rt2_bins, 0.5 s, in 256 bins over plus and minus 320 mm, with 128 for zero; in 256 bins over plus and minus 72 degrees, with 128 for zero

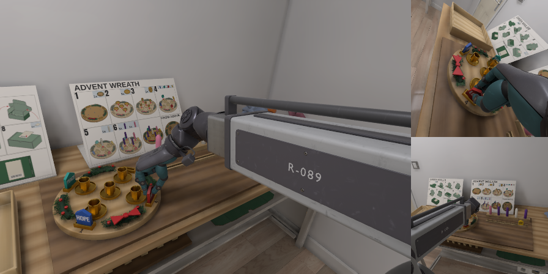R 615 94 75, 1 0 -100, 52 85 1, 4, tips 15 39 121, 23 59 122, 7 56 122, -8 29 64, -17 31 56. Base. Camera 126 280 493, 73 -53 -43, -54 -84 10

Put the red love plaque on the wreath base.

0 128 128 129 128 128 128 230 128 125 129 128 130 128 128 131 129 128 128 128 128 128 128 128 128 128
